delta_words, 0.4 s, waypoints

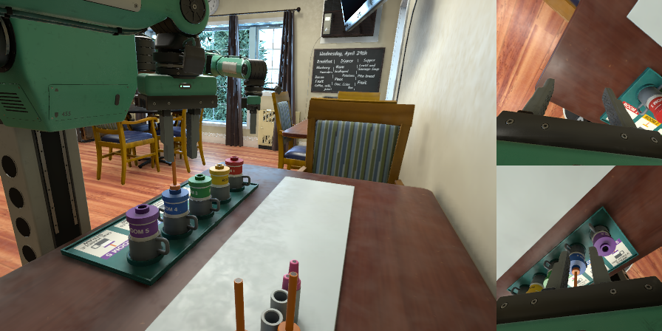R -109 112 448, -3 100 5, -81 0 -59, 29. L 21 165 1040, 0 100 0, 0 0 -100, 72. Base. Camera 326, 1 28 96, 100 -2 0

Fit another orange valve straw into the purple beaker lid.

R right 58 near 139 tipnear 1 tipright 1 L right 0 B500500500
